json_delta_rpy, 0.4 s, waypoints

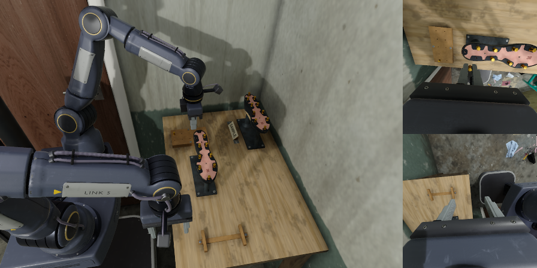R 356 -258 230, 0 0 -100, -100 0 0, 70. L 472 141 209, 0 0 -100, 0 -100 0, 8. Base. Camera 379 -559 869, 12 70 -71, 99 -16 1

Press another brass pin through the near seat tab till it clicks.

{"right": {"position": {"x": -0.1, "y": -0.2, "z": -0.1}}, "left": {"position": {"x": 10.4, "y": -17.7, "z": -17.3}, "rotation": {"roll": -0.2, "pitch": -0.3, "yaw": 0.0}, "grip": 0.00}, "base": {"forward": 0.2, "left": 0.0, "turn_left": 0.0}}
